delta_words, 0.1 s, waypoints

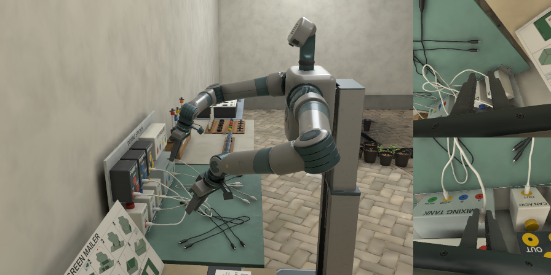R -186 688 1793, -35 93 14, -36 0 -93, 13. L -73 693 1282, -43 82 38, -66 0 -75, 25. Base. Camera 887, -1 31 95, 100 3 0

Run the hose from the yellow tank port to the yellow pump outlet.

R left 24 up 45 near 90 ccw 13 close 13 L right 0 tipaway 0 B500500500
